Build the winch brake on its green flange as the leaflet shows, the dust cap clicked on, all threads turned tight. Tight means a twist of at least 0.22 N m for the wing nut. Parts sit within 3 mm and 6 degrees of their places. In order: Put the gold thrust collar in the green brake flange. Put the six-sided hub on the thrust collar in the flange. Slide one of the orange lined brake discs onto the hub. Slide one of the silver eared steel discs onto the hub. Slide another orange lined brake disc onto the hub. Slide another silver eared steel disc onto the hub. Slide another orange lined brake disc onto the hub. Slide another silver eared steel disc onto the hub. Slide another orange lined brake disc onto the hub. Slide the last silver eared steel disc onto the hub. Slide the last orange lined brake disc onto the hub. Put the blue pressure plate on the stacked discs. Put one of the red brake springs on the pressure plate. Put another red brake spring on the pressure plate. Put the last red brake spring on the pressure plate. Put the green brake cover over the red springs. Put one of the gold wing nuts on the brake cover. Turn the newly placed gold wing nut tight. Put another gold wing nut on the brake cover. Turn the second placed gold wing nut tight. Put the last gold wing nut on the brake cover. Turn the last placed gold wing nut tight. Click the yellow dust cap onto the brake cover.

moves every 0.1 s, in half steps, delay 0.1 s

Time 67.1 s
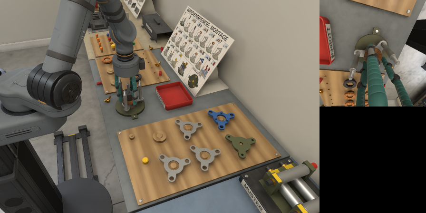C544 R470660433500600500470500405059e455537406

R500500500
R498496499
R498478499
R500456500
R500432500
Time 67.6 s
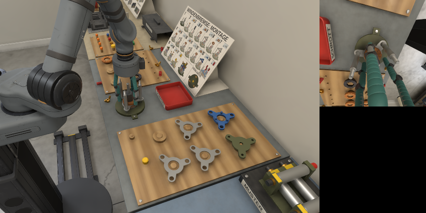C544 R470659433500600500470500405069e454535405

R500416500
R500412500
R505416497500498500511
R524434484500494500500
R549456471498490499500
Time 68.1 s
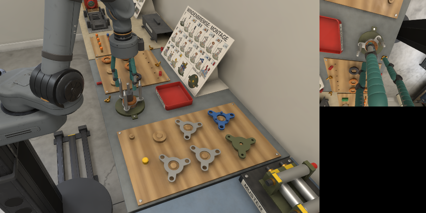C544 R471637433500600501470501405069e447526393

R570486457497488501500
R583508448499488502500
R589522444500488500500
R588528446501486498500
R587532447501486498500
